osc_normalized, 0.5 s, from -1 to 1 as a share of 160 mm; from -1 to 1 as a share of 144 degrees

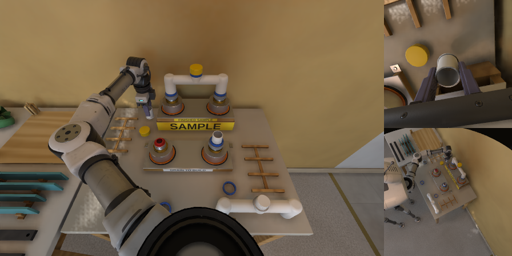R 803 281 885, -1 0 -100, 100 9 -1, 37. Base. Camera 248 9 1421, 66 8 -75, 11 -99 0

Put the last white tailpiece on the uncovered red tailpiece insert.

[-0.477, -0.264, 0.389, 0.004, -0.003, 0.284, 0.40, 0.000, 0.000, 0.000]
